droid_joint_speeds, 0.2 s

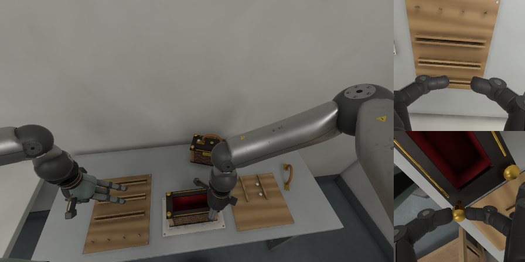R joints 89 12 -123 112 -60 -13 -151, 373 -42 140, 0 0 -100, 93 -37 0, 12, tips 0 -16 128, 23 84 143, 0 13 130, -23 78 145. L joints 99 81 -123 129 -70 -14 57, 336 383 202, 0 0 -100, -22 98 0, 25, tips 0 23 129, 23 -102 129, 0 -20 130, -23 -102 129. Torso joints 929. Base. Camera 134 10 828, 66 6 -75, 9 -100 0

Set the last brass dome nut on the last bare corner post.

[0.00, -0.01, 0.00, -0.01, 0.00, 0.01, 0.00, 1.00, 0.000, 0.000, 0.000, 0.000, 0.000, 0.000, 0.000, 0.000, 0.000, 0.000, 0.000, 0.000, 0.00, 0.01, 0.00, -0.01, 0.00, 0.00, -0.02, 0.80, 0.000, 0.000, 0.000, 0.000, 0.000, 0.000, 0.000, 0.000, 0.000, 0.000, 0.000, 0.000, 0.000, 0.000, 0.000, 0.00]
